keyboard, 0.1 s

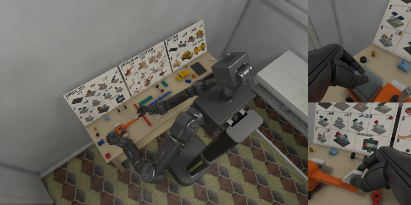R -79 1295 570, -53 76 -38, -61 -3 79, 0, tips 15 31 105, 15 50 106, 5 38 53, -9 36 47, -19 35 42. L -262 1306 425, -12 78 61, 98 0 19, 0, tips 13 -32 105, 13 -50 106, 6 -36 62, -8 -34 56, -18 -32 50. Base. Camera 1404, 2 89 46, 100 -2 0

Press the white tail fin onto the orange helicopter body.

R> z2 thumb 0 -2 0 L> z4 index 1 1 1
